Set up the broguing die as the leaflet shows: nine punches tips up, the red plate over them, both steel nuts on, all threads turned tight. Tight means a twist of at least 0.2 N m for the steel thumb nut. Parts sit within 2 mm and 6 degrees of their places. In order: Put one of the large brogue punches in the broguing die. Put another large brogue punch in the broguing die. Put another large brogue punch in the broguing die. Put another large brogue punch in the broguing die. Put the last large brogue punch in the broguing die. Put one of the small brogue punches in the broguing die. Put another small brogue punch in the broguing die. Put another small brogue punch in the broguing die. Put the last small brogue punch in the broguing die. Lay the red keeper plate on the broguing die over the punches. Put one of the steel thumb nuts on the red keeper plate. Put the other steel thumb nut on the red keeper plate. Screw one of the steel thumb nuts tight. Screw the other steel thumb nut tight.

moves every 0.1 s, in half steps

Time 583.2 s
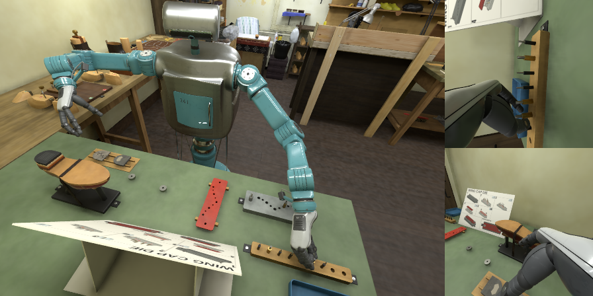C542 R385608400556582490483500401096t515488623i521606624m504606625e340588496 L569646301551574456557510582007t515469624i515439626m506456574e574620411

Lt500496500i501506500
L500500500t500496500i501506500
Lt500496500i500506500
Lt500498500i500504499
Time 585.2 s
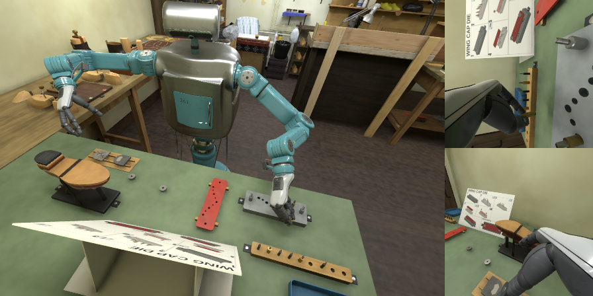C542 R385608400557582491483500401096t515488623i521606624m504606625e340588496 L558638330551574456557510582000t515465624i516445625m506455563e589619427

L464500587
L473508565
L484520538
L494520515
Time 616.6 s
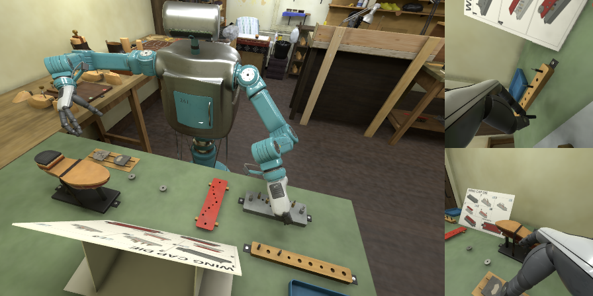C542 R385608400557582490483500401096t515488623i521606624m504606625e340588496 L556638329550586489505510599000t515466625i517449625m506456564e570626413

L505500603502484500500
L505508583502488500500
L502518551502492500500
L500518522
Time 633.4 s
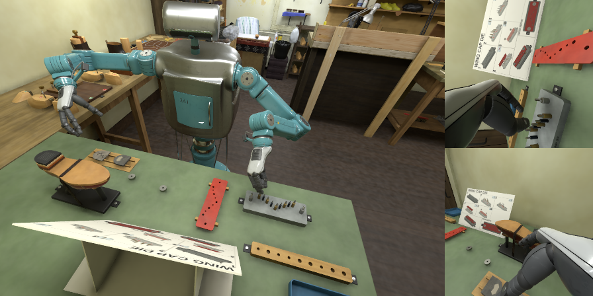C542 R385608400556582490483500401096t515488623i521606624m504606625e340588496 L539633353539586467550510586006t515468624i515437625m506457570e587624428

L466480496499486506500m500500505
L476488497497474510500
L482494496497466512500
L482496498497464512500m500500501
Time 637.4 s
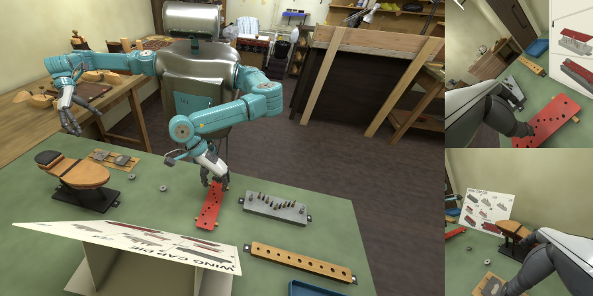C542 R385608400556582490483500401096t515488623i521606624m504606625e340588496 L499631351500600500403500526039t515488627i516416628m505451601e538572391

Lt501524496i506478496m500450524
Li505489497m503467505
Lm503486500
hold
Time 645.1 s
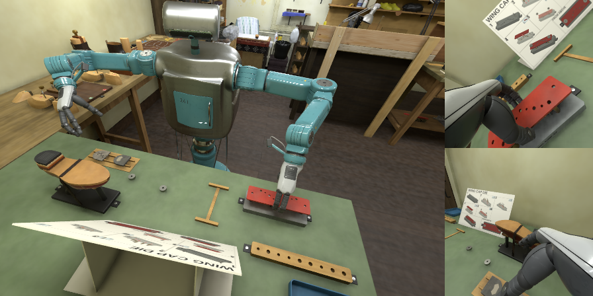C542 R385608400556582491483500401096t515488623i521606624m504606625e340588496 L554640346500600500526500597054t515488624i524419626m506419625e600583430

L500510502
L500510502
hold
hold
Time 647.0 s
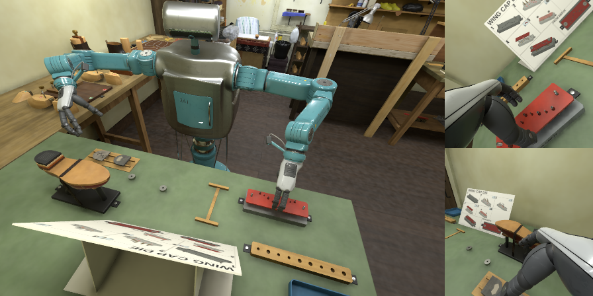C542 R385608400556582490483500401096t515488623i521606624m504606625e340588496 L552636347500600500526500597066t515494625i524413626m506413625e600583430

L441468510502506500500t500489500i500510500m500510500
L418482513502510500500t500488500i500511500m500511500
L400492515500512500500t500496500i500501500m500502500e473474457
L391500518500512500500t501483497i499507499m500509498e465470450
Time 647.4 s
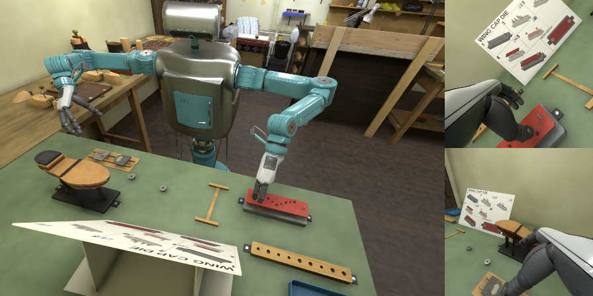C542 R385608400556582491483500401096t515488623i521606624m504606625e340587496 L534633350500600500532500595046t515483625i524422626m506422626e596579424

L387502520500512502500t500498500i500502500m500502500e457470449
L387504520500512502500t501491499i500509499m500507499e448472444
L387504520500512500500t500506501i501499500m500498501
L387502518500510500500
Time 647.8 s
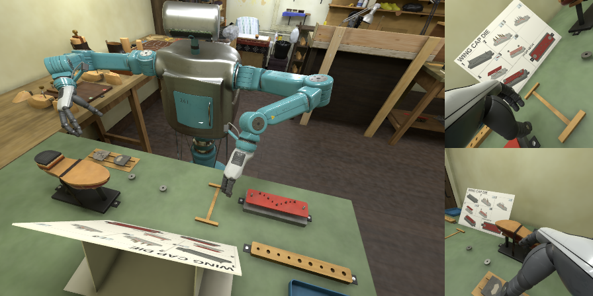C542 R385608400556582491483500401096t515488623i521606624m504606625e340588496 L510633354500600500540500592035t516477624i524427625m506427625e585573413

L387502520500510502500i500497500
L387504518500512502500e423480447
L389504518500512500500e415482450
L389502518500512500500e411488454
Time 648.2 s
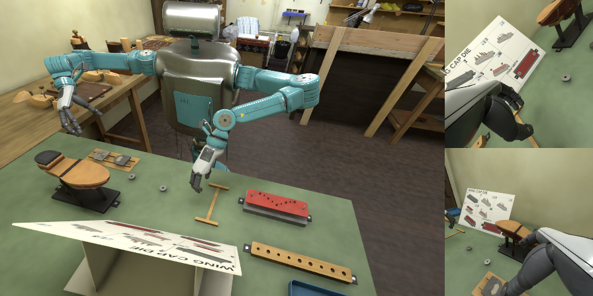C542 R385608400556582491483500401096t515488623i521606624m504606625e340587496 L487634358500600500547499588041t515481624i524425625m506425626e569569401

L387504520500510500500e410492460
L387504520498510502500e405494465
L389502518498512502500e406494474
L395502519500512500500
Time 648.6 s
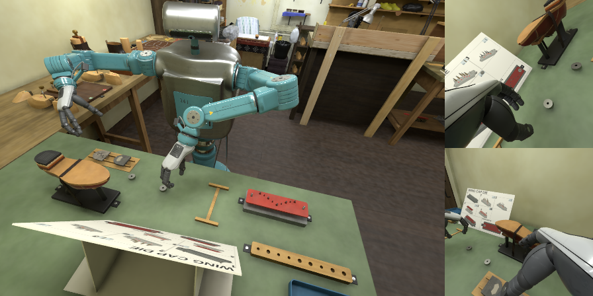C542 R385608400556582490483500401096t515488623i521606624m504606625e340588496 L463635362500600500554500584041t515481624i524425625m506425626e549567394

L414502515500508500500
L438504511500506502500
L469500505
hold
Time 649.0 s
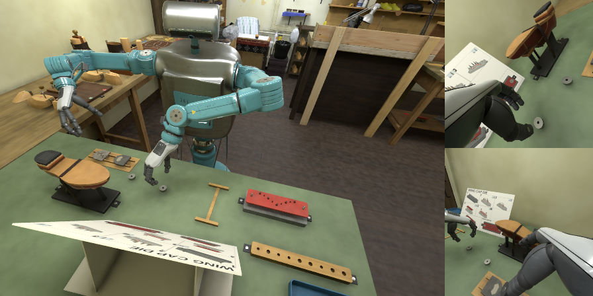C542 R385608400556582491483500401096t515488623i521606624m504606625e340587496 L452635364500600500557500582041t515481624i524425625m506425626e537568392

hold
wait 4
L500500498
hold
hold
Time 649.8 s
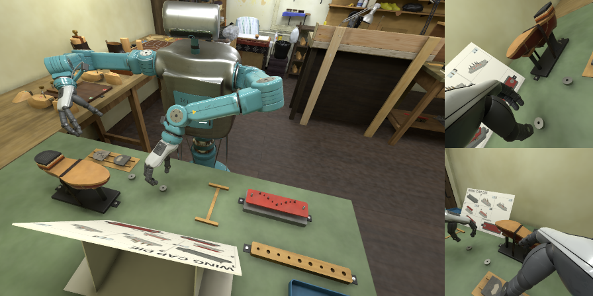C542 R385608400556582490483500401096t515488623i521606624m504606625e340587496 L452635363500600500557500582041t515481624i524425625m506425626e538568392

hold
L500522500
L500546500
L500556498e493528493
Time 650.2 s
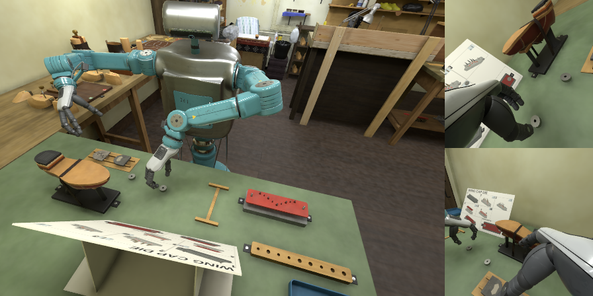C542 R385608400556582491483500401096t515488623i521606624m504606625e340587496 L452641363500600500557500582041t515481624i524425625m506425626e537571391

L500554498e491524495
L500548500
L500542500
L500534500
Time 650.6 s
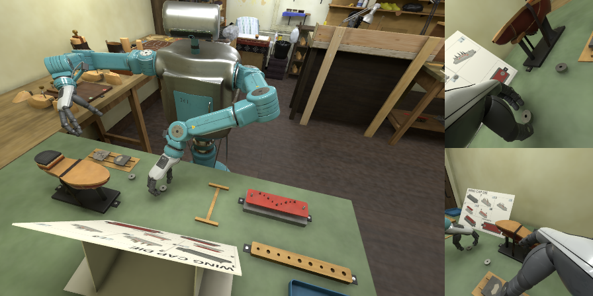C542 R385608400556582490483500401096t515488623i521606624m504606625e340587496 L452651363500600500557500582041t515481624i524425625m506425626e536576390

L500524500
L500512500
hold
hold
Lt500496500i500502500m500503500
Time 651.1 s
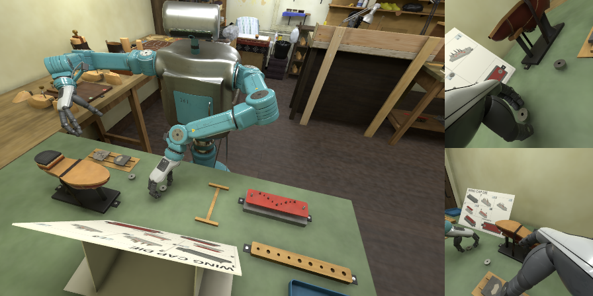C542 R385608400556582491483500401096t515488623i521606624m504606625e340587496 L452653363500600500557500582041t515481624i524425625m506425626e535579390

Lt500491500i500508500m500509500
Lt500488500i500511500m500512500
L500500500t500496499i500501500m500502499
Lt501483495i499507498m500507497
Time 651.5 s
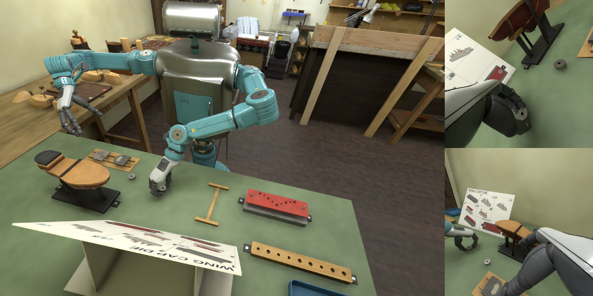C542 R385608400556582491483500401096t515488623i521606624m504606625e340587496 L452653363500600500557500582024t516472624i524432625m506433625e535579390

Lt500497500i500504500m500503500
Lt500492498i499506499m500506499
Lt502480493i498513497m499511496
Lt503472488i498514495m499512494
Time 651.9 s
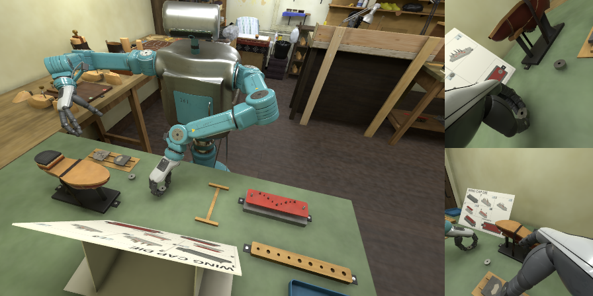C542 R385608400556582491483500401096t515488623i521606624m504606625e340587496 L452653363500600500557500582017t515468623i523435625m506438624e535579390

Lt503480493i499510497m499508497
Lt502483495i499511497
Lt502486495i499510497m500506498
Lt502487496i499509498
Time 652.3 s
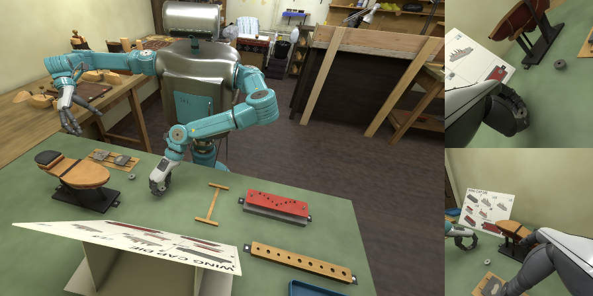C542 R385608400556582491483500401096t515488623i521606624m504606625e340587496 L452653363500600500557500582016t515467623i524435625m506438624e535579390

Lt502489497i498508498m500504499
Lt502490497i498507498m500504499
Ri501500500 Lt502489497
Ri502500500m501500500
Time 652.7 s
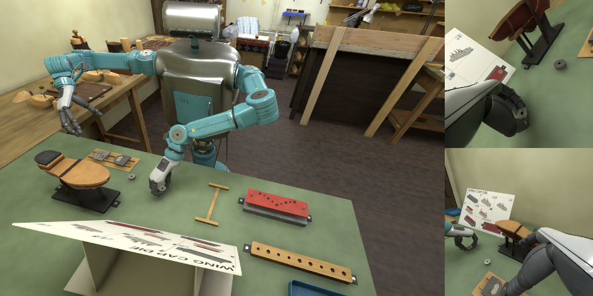C542 R385608400556582491483500401096t515488623i522605624m504606625e340587496 L452653363500600500557500582017t515468624i523434625m506438625e535579390

Rm502500500
Ri502500500m502500500
hold
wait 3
R506508497501496508500t500505501i500492501m500494500 L500486500t502490497
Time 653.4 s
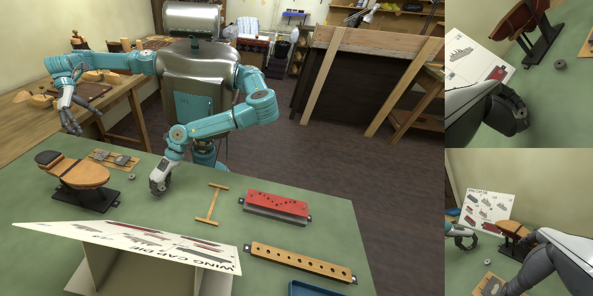C542 R385609400556582491483500401096t515488623i524605624m506606625e340587496 L452653363500600500557500582017t515468624i523434625m506438625e535579390

R515516494500494516500t500510501i500486501m500489500 L500470500m500503499
R525526491501490524500t500512501i500486501m500488500 L500446500t502491498i499506499
R531532491501488530500t500513500i500489500m500488500 L502428502e507450509
R533534490500486534500t500512500i500489500m500488500 L513416508
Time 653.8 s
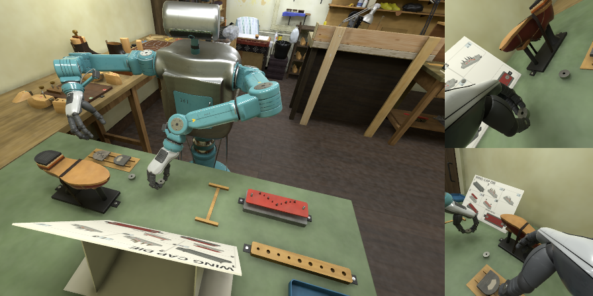C542 R389615398540591495491498400073t515502624i524589626m506592625e341589490 L453641364500600500557500582017t516468624i523434626m506438625e537572391

R533534490500486534500t500512500i500489500m500488500 L530416517t501492497
R534536488502486534500t500513500i500489500m500488500 L553436532t501493498m500502499
R534536488502486534500t500511500i500495500m500489500 L570458540
R531536489502486532500t500503500i500496500m500495500 L562478537t501491498
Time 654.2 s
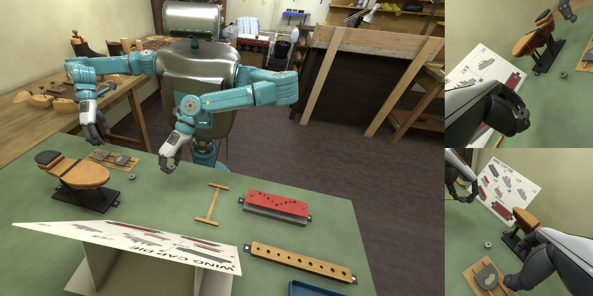C542 R395622395517599499502499400046t515516624i524577626m506578625e342590479 L464629370499600499557501582018t516469624i523434626m506438625e548564394

R531534489500486532500t500502500i500498500m500496500 L545488527t501489497i499507498m500503499
R523528492499490526500i500497500 L523496515m500504499
R517518494500492518500t500509499i500494499m500495499 L508500505t501493498i500505498m500502499
R508508497t499500500i500499500m500499500
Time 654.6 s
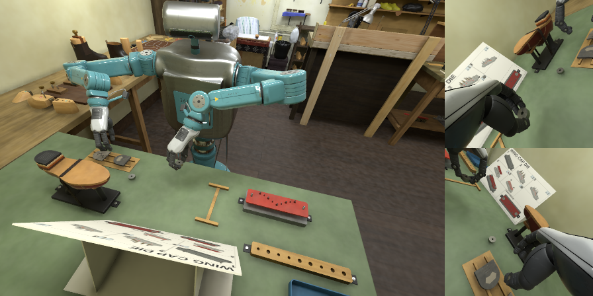C542 R399628394500600500509500400038t515520624i524573625m506574625e345592470 L469628373500600500557500582018t515469624i524435625m506438625e555564396

Rt500501500i500501500m500501500
Rt500498500 Lt501492498
Lt502490497i499506499m500503499
hold
Lt502489497i498507498m500504499 B500503500
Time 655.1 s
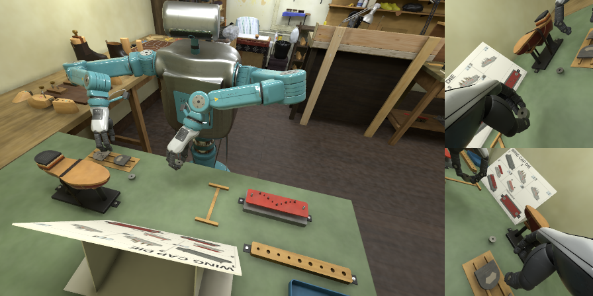C542 R399628394500600500509500400041t515519624i524575626m506576625e345592469 L468628373500600500557500582017t516468624i524434625m506437625e555564396

Lt501490497 B500509500
B501518500
B501527500
B501535500
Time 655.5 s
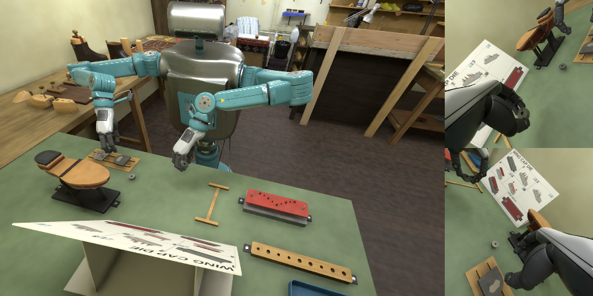C542 R406628392500600500509500400042t515519624i524575626m506576625e352592467 L475628371500600500557500582017t515468624i523434625m506438625e562564394

B501543500
B502550500
B502556500
B502561501
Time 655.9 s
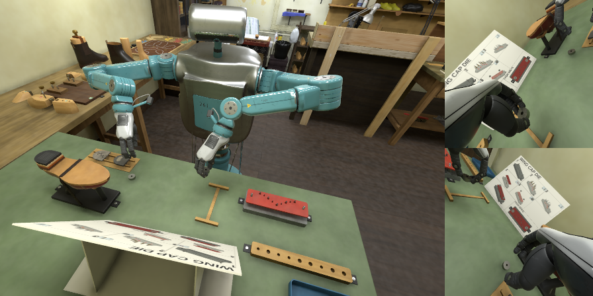C542 R426628386500600500509500400042t515519624i524575626m506576625e373592461 L496628365500600500557500582017t515468624i523434625m506438625e582564388

B502565501
B503567500
B503568500
B502567500
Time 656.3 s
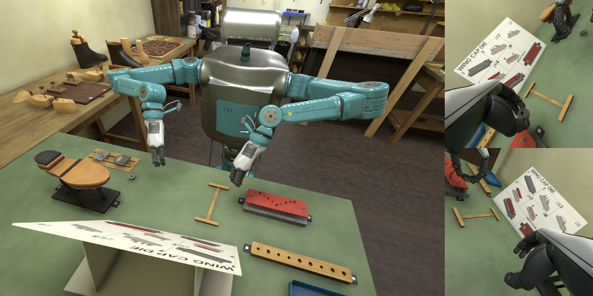C542 R455628377500600500509500400042t515519624i524575626m506576625e401592452 L524628356500600500557500582017t515468624i523434625m506438625e611564380

B502566500
B502563500
B502559501
B502554501
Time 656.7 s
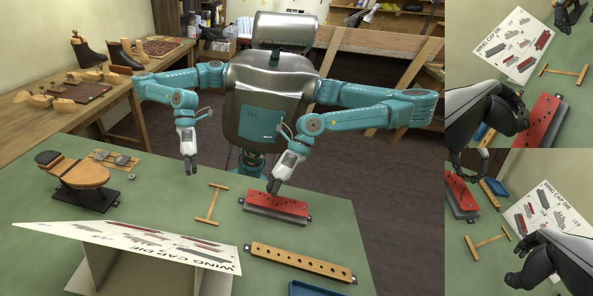C542 R482628369500600500509500400042t515519624i524575626m506576625e428592444 L552628348500600500557500582017t515468624i523434625m506438625e638564372

B502548500
B502541500
B501533500
B501525500
